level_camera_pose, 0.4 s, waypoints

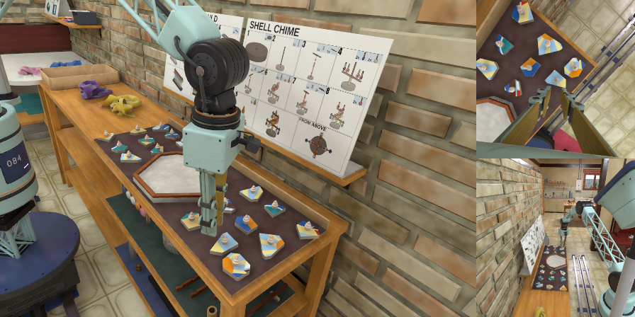R -27 443 515, 0 100 1, -31 1 -95, 27. Base. Camera 522, 3 48 88, 100 -7 0
R493611379500600501469501405027 B500500500

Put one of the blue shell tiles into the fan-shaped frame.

R501611377500600500482500402027
